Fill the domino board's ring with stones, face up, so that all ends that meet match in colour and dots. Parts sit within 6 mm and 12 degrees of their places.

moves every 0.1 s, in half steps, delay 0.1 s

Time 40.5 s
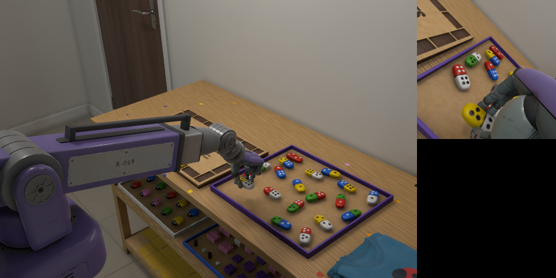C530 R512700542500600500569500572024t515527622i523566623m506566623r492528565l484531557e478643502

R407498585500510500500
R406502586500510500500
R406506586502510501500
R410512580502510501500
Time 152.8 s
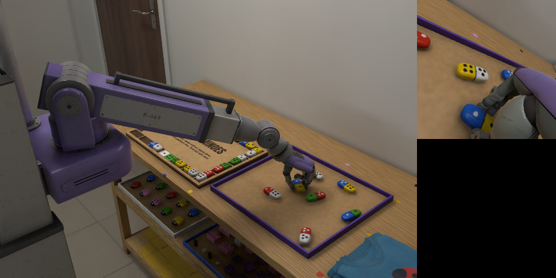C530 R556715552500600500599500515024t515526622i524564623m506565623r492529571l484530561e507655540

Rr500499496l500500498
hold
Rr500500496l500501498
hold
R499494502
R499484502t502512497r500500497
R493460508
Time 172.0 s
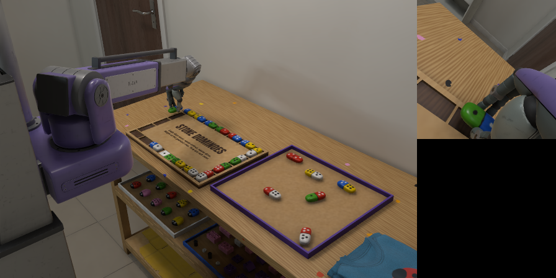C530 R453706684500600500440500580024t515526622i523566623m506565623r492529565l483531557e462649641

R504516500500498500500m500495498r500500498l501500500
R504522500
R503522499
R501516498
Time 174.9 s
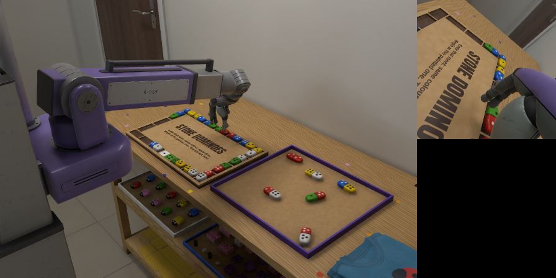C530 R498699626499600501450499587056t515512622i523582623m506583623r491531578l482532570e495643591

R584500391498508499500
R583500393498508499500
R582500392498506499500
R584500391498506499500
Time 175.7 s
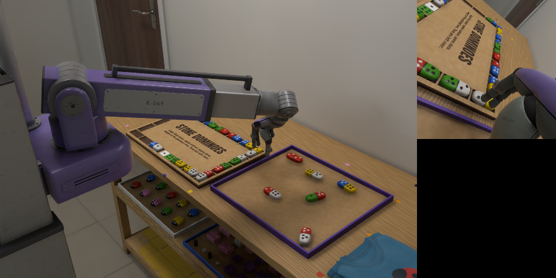C530 R532700581500600501459499591056t515512622i523582623m506583623r491531578l482532570e522643553

R585510389498506499500
R584514391498506499500
R583516393498506499500
R581518396498506499500
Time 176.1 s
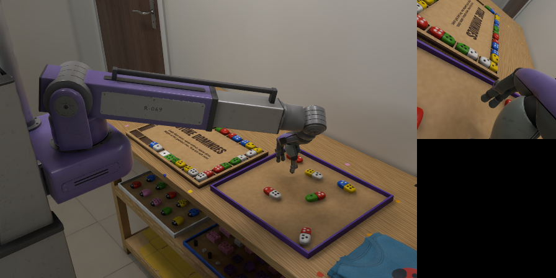C530 R550702559500600501463499593056t515512622i523582623m506583623r491531578l482532570e537646534

R574518406498506499500
R560514423498506499500
R545510442
R525506466498502499500
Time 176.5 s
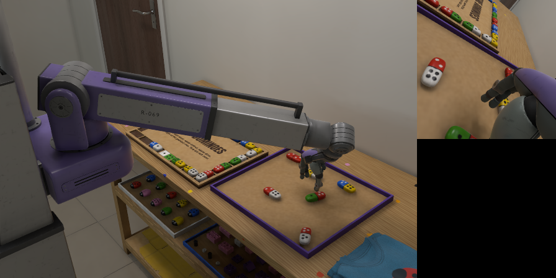C530 R564705541500600501467499595056t515512622i523582623m506583623r491531578l482532570e551649517

R511502483
R503500495
hold
hold
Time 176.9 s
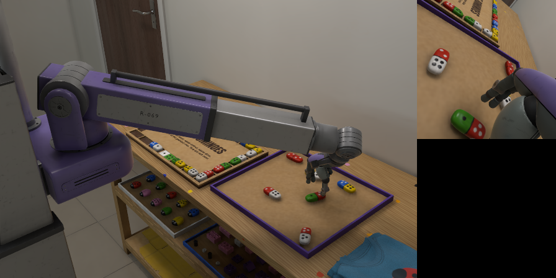C530 R566706537500600500468500595056t515512622i523582623m506583623r491531578l482532570e554650513

hold
hold
hold
R497498501
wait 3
R497510501t500504500m500496500
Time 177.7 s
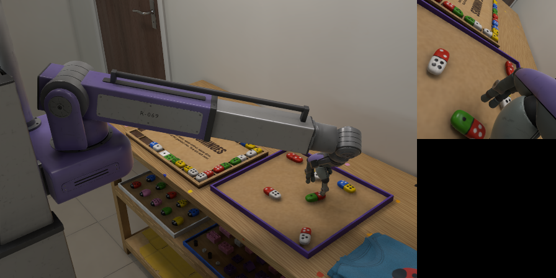C530 R566706538500600500468500595056t515512622i523582623m506583623r491531578l482532570e554650513

R498520499500502500500t500507500i500497500m500493500
R498528499t500510500i500494500m500490500
R498530499t500509500i500492500m500489500
R498528499m500489500
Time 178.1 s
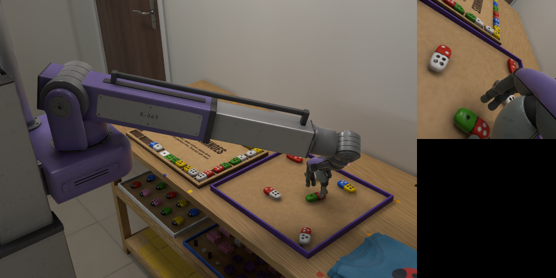C530 R566709537500600500469500595048t515517622i523581623m506578623r491531578l482532570e554653513

R498522499t500504500i500494500m500494500
Rt500504500i500492500m500495500
R500502500i500491500
Rt500500499m500498500
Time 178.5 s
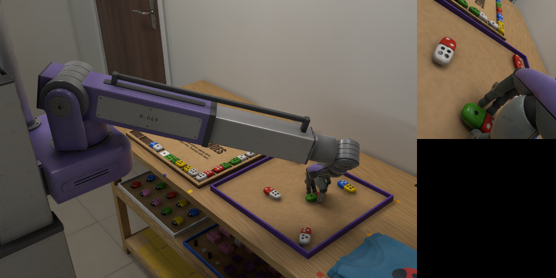C530 R566715537500600500469500595030t515524622i524571623m506567623r491531578l482532570e554657513

Rt500505498i500496499m500497498r500500499l501500500
Rt501510497i500496499m500494498r500499496l501499497
Rt501513497i499495499m500494498l502499496
Rm500494498r500499496
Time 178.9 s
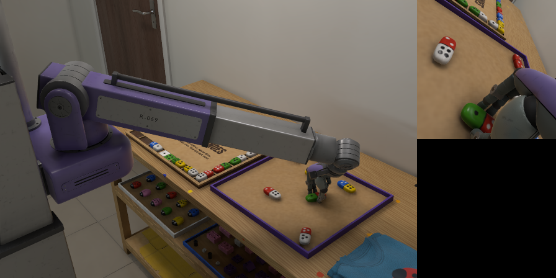C530 R566715537500600500469500595026t515525622i524566623m506565623r491531577l482532569e554657513

R498494499t501513497i499494499m500493498r500499496l502500496
R498488499r500499496l501499496
R497470505500504500500r500499496l501499496
R493448512500508500500m499492497r500499496l501499496
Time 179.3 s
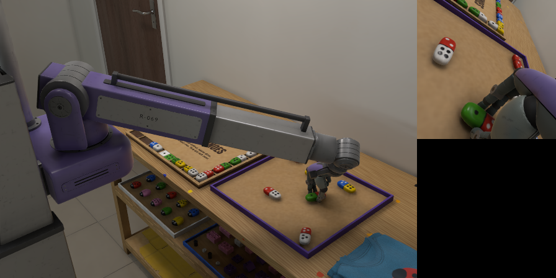C530 R566714537500600500469500595024t515526622i523566623m507565623r492530574l483531564e554657513

R486436531500518500500r500499496
R475440555500530500500r500499496l500500497
R461456581500542500500m500493497r500499496
R451474603500552500500
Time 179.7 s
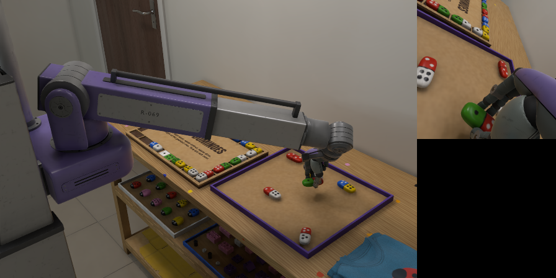C530 R563703544500600500481500598024t515526622i524566623m506565623r492528569l484530559e548647518

R440490615500560500500r500500497l500501499
R435498620500562500500
R431498619501560498500
R427498617501558498500r500501498
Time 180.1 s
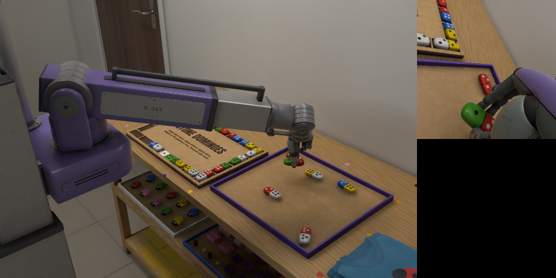C530 R552700567499600499521501598024t515526622i524566623m507565623r492528566l483531557e526643536

R424500616503558499500
R421500612503556499500
R418500610501554498500
R414498608501554498500
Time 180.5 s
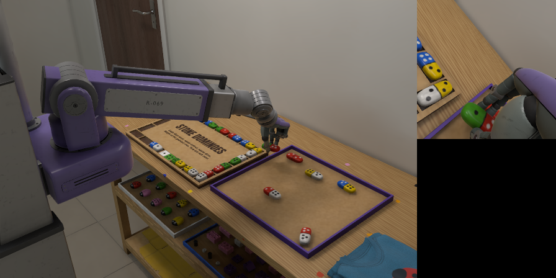C530 R537700591499600499560501580024t515526622i524566623m507565623r492529565l483531557e501642558

R412498607501554498500
R410498603503554499500
R407498600503554499500
R406498597502554501500
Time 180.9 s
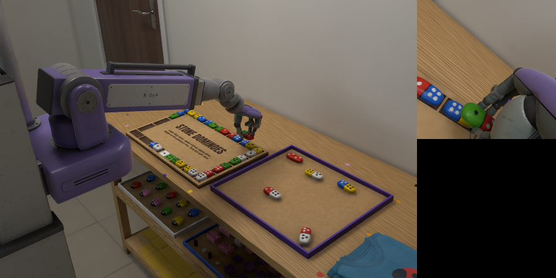C530 R518700613500600499585501552024t515526622i524566623m507565623r492529565l483531557e478642580

R406498594502554501500
R403498591502554501500
R398498588502556501500
R395500584502556501500
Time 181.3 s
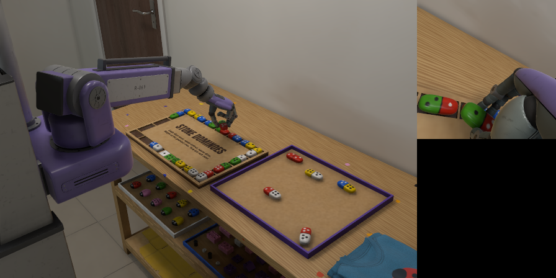C530 R498700634500600500599500516024t515526622i524566623m507565623r492529565l483531557e458643605

R393504583500556500500
R391508580499556502500
R389510574501558503500
R386514572501560503500
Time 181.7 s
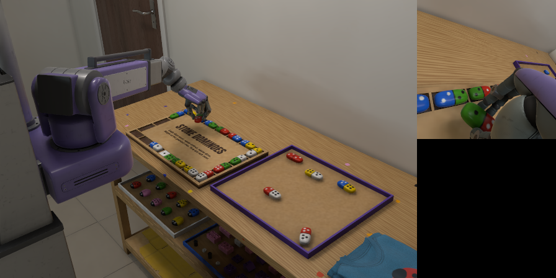C530 R475701651501600500597499476024t515526622i523566623m507565623r492529565l483531557e440644631

R388516569500560504500
R390516563500560504500
R403514552500554504500
R423512538501544503500
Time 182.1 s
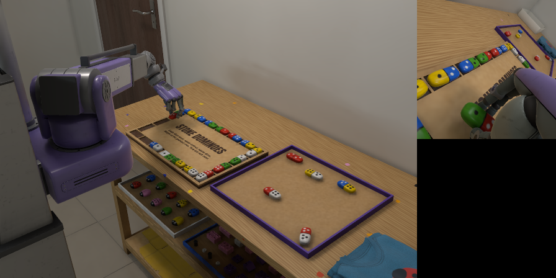C530 R452704666502600500578499438024t515526622i523566623m507565623r492529565l483531557e424648656

R448508524501532503500
R473504513500518504500
R491502504500508504500
hold
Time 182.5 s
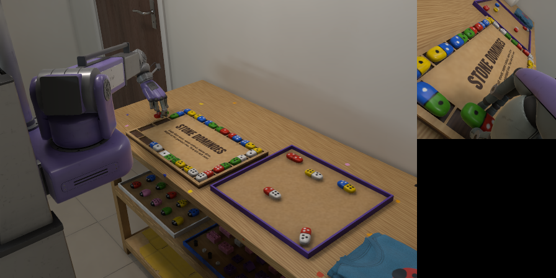C530 R440706672502600500562499422024t515526622i523566623m507565623r492529565l483531557e417650667

hold
hold
hold
hold
hold
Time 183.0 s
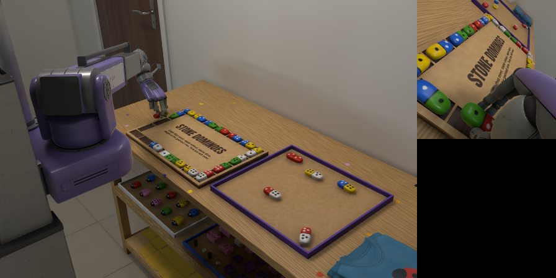C530 R439706672500600500561500421024t515526622i523566623m507565623r492529565l483531557e417650667

R504498497
hold
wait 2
R499506497500498500500t500512497r500500498
R496516498500496500500
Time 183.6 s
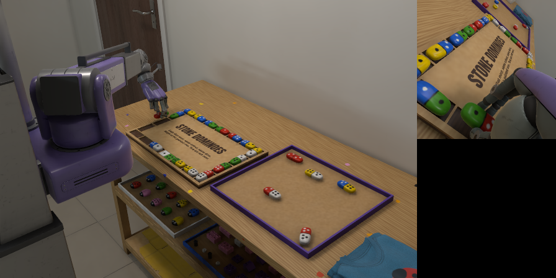C530 R439706672500600500561500421024t515526622i523566623m507565623r492529565l483531557e418650667

R496520498500496500500
R499522497500496500500
R501516498
R501508498
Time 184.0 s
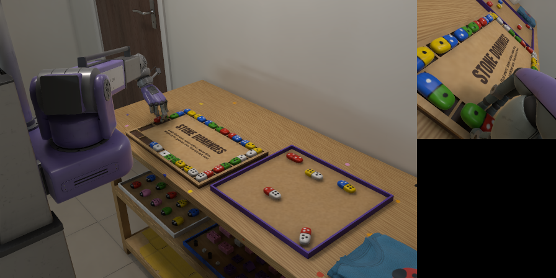C530 R439711672500600500563500423024t515526622i523565623m507565623r492529564l483531557e417653667

R501502498
hold
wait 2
Rt500506498i500497499m500497499r500500499
R500498500t501500500i500499500m500499500r500500501
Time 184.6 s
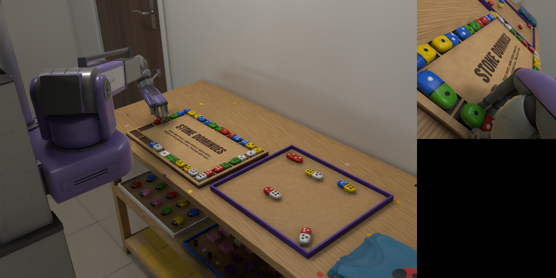C530 R439712672500600500563500423024t515526622i523565623m507565623r492529564l483531557e417655667

Rt500499500i500501500m500501500r499500500
R501496498r500500499
R501490498t499500500i500502500m500501500r500500499
R504480497t500499500i500503500m500502500r501500500
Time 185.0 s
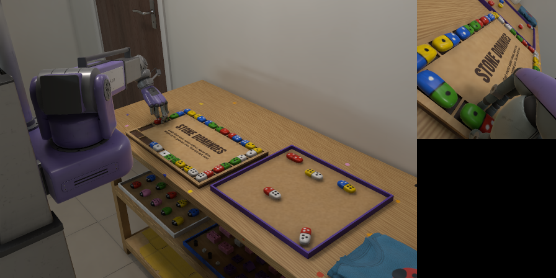C530 R439712672500600500563500423027t515524622i524566623m507566623r492529565l483531557e417655667

R510462494t500496500i500507500m500507500r499501506l500500506
R520446488500498500500t500493500i500509500m500510500l500500505
R542448477500494500500t500490500i500510500m500512500l499501509
R567460464500492500500t500490500i500510500m500511500r500501503l500501505
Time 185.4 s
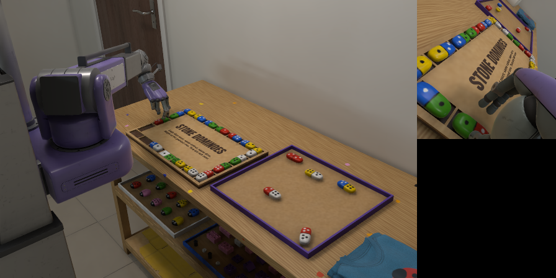C530 R441705671500600500564500423037t515521622i524573623m507572623r492529570l483531561e419649666

R592478448500490500500t500494500r500501503l500501505
R605492436500488500500t500498500r500501503
R611498426501488498500r500501503
R615498419501490498500r500501503l500501502
